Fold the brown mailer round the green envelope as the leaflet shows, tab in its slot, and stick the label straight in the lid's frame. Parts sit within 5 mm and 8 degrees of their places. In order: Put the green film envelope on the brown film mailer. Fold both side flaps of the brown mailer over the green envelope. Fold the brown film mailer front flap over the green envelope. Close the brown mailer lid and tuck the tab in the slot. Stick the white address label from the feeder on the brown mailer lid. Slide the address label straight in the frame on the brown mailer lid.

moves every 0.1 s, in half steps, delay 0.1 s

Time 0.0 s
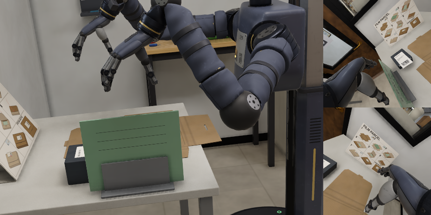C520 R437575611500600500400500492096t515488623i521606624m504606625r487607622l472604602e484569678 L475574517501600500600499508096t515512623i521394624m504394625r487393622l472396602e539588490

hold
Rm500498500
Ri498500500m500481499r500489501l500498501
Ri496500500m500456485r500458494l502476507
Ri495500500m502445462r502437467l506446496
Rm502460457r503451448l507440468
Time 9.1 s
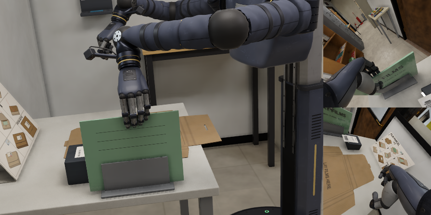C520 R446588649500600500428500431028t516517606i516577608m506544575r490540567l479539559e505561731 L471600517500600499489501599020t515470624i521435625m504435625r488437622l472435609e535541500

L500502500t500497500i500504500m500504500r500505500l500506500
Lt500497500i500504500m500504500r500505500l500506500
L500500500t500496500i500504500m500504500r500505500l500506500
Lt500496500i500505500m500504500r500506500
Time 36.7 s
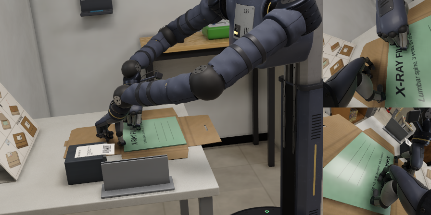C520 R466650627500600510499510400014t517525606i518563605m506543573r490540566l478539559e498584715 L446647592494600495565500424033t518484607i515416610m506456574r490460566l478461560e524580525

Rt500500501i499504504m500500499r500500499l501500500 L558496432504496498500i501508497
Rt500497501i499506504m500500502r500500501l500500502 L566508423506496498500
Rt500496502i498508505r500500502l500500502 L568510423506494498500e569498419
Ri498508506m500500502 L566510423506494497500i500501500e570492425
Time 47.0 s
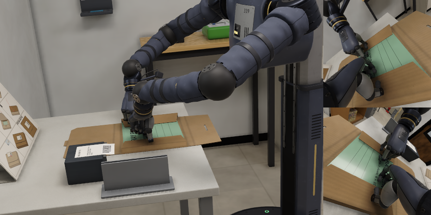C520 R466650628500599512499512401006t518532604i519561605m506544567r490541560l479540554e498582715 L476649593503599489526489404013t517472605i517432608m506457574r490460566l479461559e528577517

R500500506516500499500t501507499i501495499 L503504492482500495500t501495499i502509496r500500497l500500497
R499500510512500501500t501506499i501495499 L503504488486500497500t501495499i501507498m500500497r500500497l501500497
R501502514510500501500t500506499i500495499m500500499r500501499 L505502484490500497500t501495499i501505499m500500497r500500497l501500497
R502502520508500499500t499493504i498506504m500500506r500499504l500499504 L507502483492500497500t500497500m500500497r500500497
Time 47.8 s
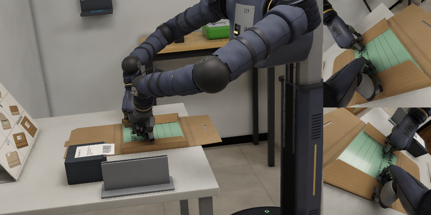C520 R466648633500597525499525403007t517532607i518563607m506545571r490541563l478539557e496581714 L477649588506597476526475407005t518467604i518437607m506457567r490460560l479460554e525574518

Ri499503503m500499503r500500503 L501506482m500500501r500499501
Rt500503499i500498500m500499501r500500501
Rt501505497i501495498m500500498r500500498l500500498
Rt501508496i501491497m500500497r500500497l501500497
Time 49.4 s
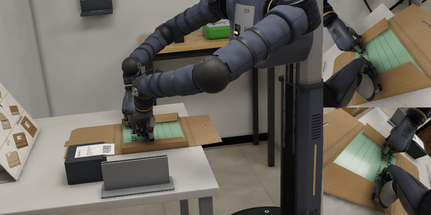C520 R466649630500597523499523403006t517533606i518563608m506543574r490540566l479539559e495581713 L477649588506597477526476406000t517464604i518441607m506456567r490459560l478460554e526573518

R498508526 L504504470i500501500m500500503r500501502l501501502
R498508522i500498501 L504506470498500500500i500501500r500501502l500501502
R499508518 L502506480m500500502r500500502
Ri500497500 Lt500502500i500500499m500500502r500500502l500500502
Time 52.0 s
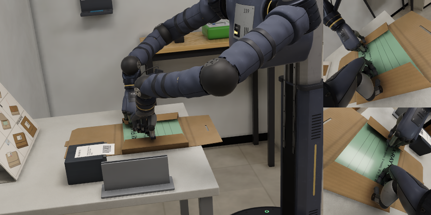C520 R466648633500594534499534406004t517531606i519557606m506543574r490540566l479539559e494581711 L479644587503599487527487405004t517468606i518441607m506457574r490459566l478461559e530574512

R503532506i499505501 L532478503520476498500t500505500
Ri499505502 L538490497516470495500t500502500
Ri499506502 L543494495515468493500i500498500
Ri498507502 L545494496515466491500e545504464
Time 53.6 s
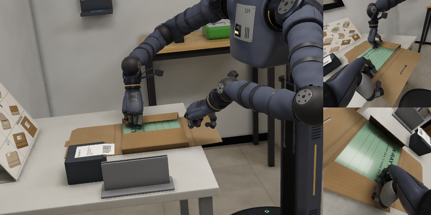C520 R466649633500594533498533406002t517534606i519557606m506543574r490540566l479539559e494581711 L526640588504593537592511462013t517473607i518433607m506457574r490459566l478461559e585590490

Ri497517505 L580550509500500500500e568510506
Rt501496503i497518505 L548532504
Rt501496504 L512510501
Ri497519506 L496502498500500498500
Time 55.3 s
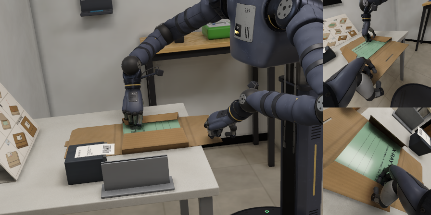C520 R466649633500595533498532405006t518530607i518559607m506543574r490540566l479539559e494581712 L537650589504593537592511462013t517473607i518433607m506457574r490459566l478461559e594593492

Ri496525506 L482506497
Rt500498501 L480504496
Rt500499501 L482502497
Ri496525506 L486500497
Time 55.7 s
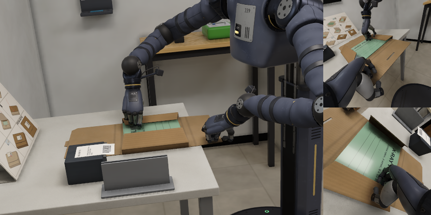C520 R466649634500595532498532405006t518531607i518560607m506543574r490540566l479539559e494581712 L534652589504593537592511462013t517473607i518433607m506457574r490459566l478461559e592593492

L490494497
Ri496525506 L490488497500500502500
Rt500499500i496526506 L488478499498500504500
L486470499498502506500t499498498
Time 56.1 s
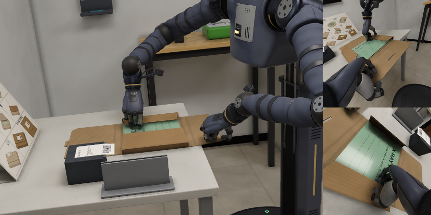C520 R466648634500595532498532405006t518531607i518560607m506543574r490540566l479539559e494581712 L533649589503593537592512462015t518475608i518433607m506457574r490459566l478461559e592593492

Rt499500500 L482462499497504510500
Ri496526507 L476456496495504514500
L468454495495506516500t498497498
Rt500501499 L462458497495508516500
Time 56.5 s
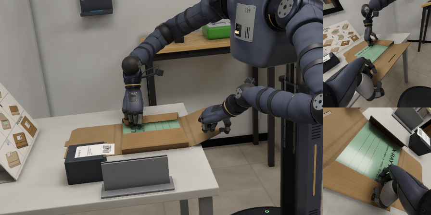C520 R466648633500595532498532405006t517531607i518562608m506543574r490540566l479539559e494581712 L531640589496594534589518459015t518475607i518433607m506457574r490459566l478461559e591591491

L456462496493506517500t499497499i500501500
Ri496523506 L452468494493506517500t499494498i501505498m500500498r500500499l501500499e470492498
L452478494493508515500t499490497i501508497m500500497r500500497l501500497e468490495
Ri496522506 L456488494495508514500t499487496i501510496m500500497
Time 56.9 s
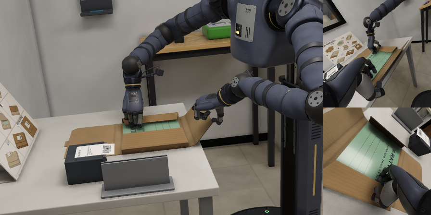C520 R466648633499595532498532405006t517532606i518563608m506543574r490540566l479539559e494581712 L523632588486594530584527453012t519473605i518436606m506457573r490459565l479461559e585589490

Ri496521506 L466496497497504508500t499492498i500505498m500500497r500500497l501500497
Rt500501500 L478504500500500502500t500494499i501503499m500500497r500500497l501500498
Rt501501500i497520506 L486510499502492494500t500499500i500499501m500500497r500500497l500500498
L488512495503482488500t500498499i500501500m500500497r500500497l500500498
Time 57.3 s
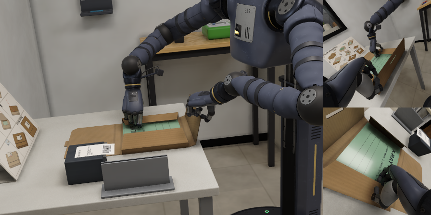C520 R466648633500595532499532405006t517532606i518563608m506543574r490540566l479539559e494581712 L518631587482594528581530450000t518464603i519443604m507457569r490460562l479461555e583589490

Ri497519507 L489510493501480486500t500498499m500500497r500500497l500500498
Ri497518507 L490508495501482486500t500491497i501508498m500500497l500499498
L492506495501484488500i501508498m500500497r500499498
L492504495499486488500t500491497m500499498l500499499
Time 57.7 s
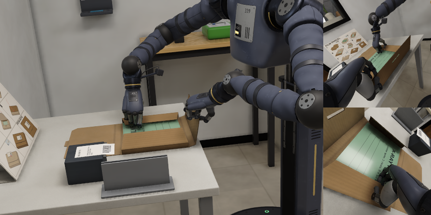C520 R466648633500595532499532405006t518533606i518563608m506543574r490540566l479539559e494581712 L518633587488595528591522464000t519462603i519445604m507457565r491460558l479460552e583593493

Rt500500499i497517506 L490506497499490490500t500490496i502508497l500499499
Lm500499499r499499499
Ri497516507 Li501509496m500499499l500499499
Lr499499499
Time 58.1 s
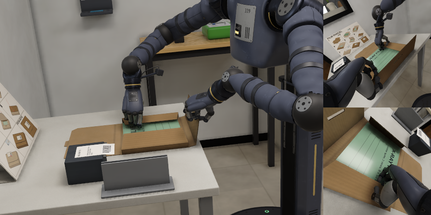C520 R466648633500595532499532405005t518533605i518563608m506543574r490540566l479539559e494581711 L517633586490596527594518470000t521462604i521445606m507456563r490459557l478459551e581594493

Ri497516507 Lr500499499
L494506498t499489494i502509495
Ri497516506 L484502497499500490500
Ri497516506 L464498495498500476500t499488494i502510494r500499500
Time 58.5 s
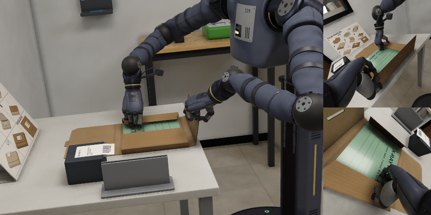C520 R466648632500595532498532405005t518533605i518562608m506543574r490540566l479539559e494581711 L518633586490596527594518470000t520461605i519446606m507455563r490458556l478458551e581594493

Ri497515506 L449496492497502466500
Rt499500500 L439496491495502461500
L434498493495502461500t499488493i502511493
Ri497515506 L432504492497502462500
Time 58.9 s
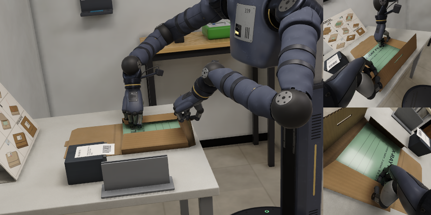C520 R466648632500595532499532405005t517533605i518562608m506543574r490540566l479539559e494581711 L509632585516596524595492470000t520461606i520445607m507455563r490457556l478458551e562590496

Rt500500501i497514506 L434512493497504464500e424476526
L436520493497504464500
L440526493497504464500
L444534493497504464500
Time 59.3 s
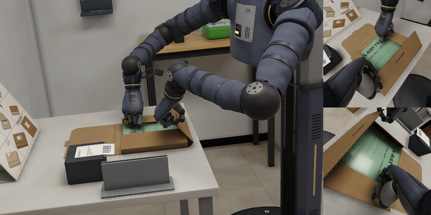C520 R466648632499595532498532405005t517533605i518562608m506543574r490540566l479539559e494581711 L498635584543588521588465468000t521461606i519445608m507455563r490457556l478458551e547587503

Rt500499500 L454534496496506474500t499493496i502506496
L466526499495510492500t499500500i500501499
Rt500499501i497513506 L476516504491516507500t499501500i500500499
Ri498513506 L485508509490520521500t499502500i499498499
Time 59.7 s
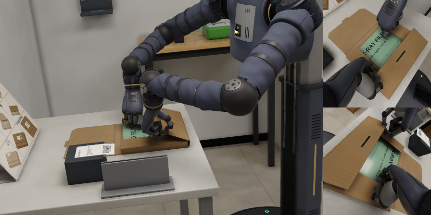C520 R466648632500595532498532405005t517533605i518561608m506543574r490540566l479539559e494581711 L491640583556581515580451465000t522463606i519443609m507455563r490457556l478458551e539586510

L489504509488522527500t499503500i500497498
Rt501499500 L491504509488522529500t499506500i499493499m500501503r500501502l500501501
L493506509490522529500t498506500i499493499m500501507r500500504l501503503
L495506508492520527500t497506500m500502507r500501504l501502505
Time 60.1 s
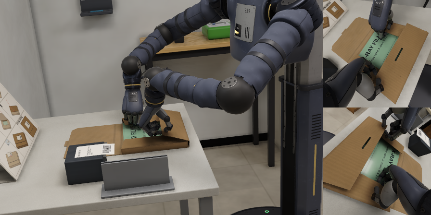C520 R466648632500595532498532405005t518532606i518561608m506543574r490540566l479539559e494581711 L489641585540592499582464455007t520469606i518438607m507456564r490458557l478459551e539586510

L495508508496520526500t496507501i499497500m500500506r500501503
L493510507500520528500t497506500m500500505r500503504l500500502
Rt500501500 L494512505506520527500t497504500r500502504l500500502
L496516504510520527500
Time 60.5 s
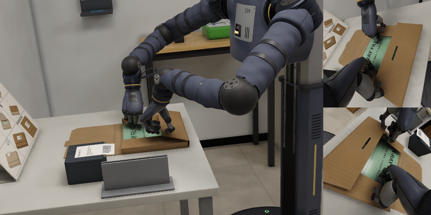C520 R466648632500595532498532405006t518532605i518561608m506543574r490540566l479539559e494581711 L488642586521597493581478445016t517476606i517434607m507457572r490459562l479461556e541587508

L496516504514520527500t499500501r500500502l500500502
L494516505516520525500t500499501r500500502l500500502
Ri498513505 L494514503512514519500t501498500
L496510502507506509500t501498500l501500501
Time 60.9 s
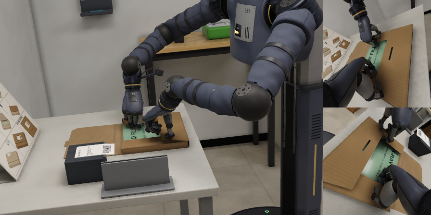C520 R466648632500595532498532405005t518533605i518561608m506543574r490540566l479539559e494581711 L487644587500600500573500432017t515477606i517433607m507457574r490460565l478461558e548589504

L496506502504502502500t501498500
Rt499499500 Lt501498500
hold
R504520502502500498500t499499501 Lt502499501
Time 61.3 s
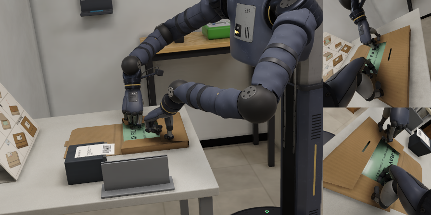C520 R466648632500595532498532405005t518533605i518561608m506543574r490540566l479539559e494581711 L487645588496600504571506430014t516474606i517433607m507457574r490460566l479461559e550590503

R505496486488502497500t500500501
R512476473478502498500t500493503i498518504
R518462475474504500500t500492503i498513501
R543468487480514502500t500495500i501497496
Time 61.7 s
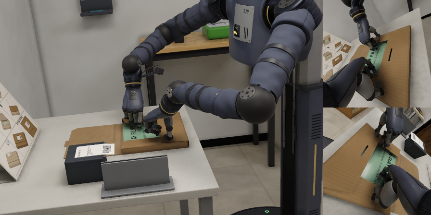C520 R467646629501598522498522402013t517531606i516574613m506543574r490540566l479539559e495581714 L486646588496600504571505430014t518474607i517433607m507457574r490460566l479461559e550590503

R578488502492528501500t500500499i501490496
R586502507498530500500i501490497 Lt499500500
R570512508500524500500i501495498
R544518504500516500500
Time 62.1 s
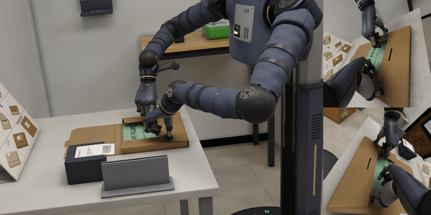C520 R482642628502599512481513403015t517526607i517569609m506543574r490540566l479539559e502579722 L487645588496600504571505430013t518473606i517433607m507457574r490460566l479461559e550590503

R518524501 L500500500500502500500
R504522500 L506492498498512500500e491480491
L514480497496524500500
L522478496494530503500
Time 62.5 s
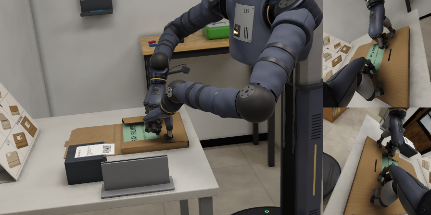C520 R487646628502599511474512404013t517527607i518566606m506543574r490540566l479539559e505581723 L487645588496600503568505427013t517473606i517433607m507457574r490460566l479461559e550588502

R502510504502500498500i499502503 L528488496491532511500
L532498499489532515500
L534502497489530517500
Ri499502503 L532502497491530517500
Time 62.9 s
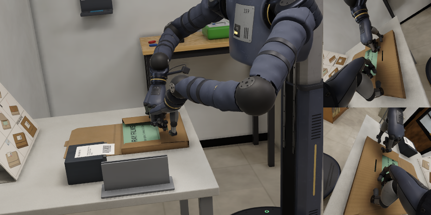C520 R487646628503599511474511404013t517527607i518566606m506543574r490540566l479539559e505581723 L494642587487599497546503411013t517473606i517433607m507457574r490460566l479461559e550583498

L532502497489530517500
Ri499503503 L530502496489528515500
Ri499503503 L526508498491526513500
L518516497493520509500
